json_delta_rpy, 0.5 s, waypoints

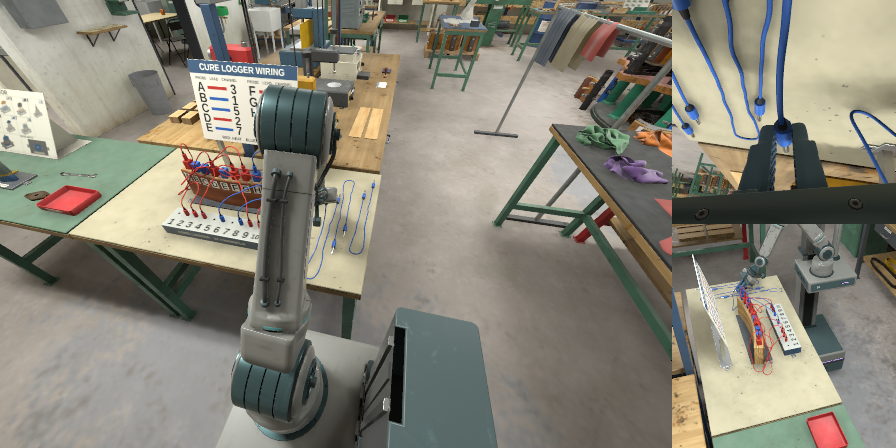R 131 -582 78, 0 -66 -75, 97 19 -17, 12. Base. Head -77 47. Camera -58 72 680, 15 -66 -73, -97 -22 0

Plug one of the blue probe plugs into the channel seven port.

{"arm": {"position": {"x": 5.6, "y": 18.2, "z": 71.0}, "rotation": {"roll": 0.5, "pitch": 19.5, "yaw": 19.1}, "grip": 0.00}, "base": {"forward": -0.2, "left": -0.1, "turn_left": 0.0}}
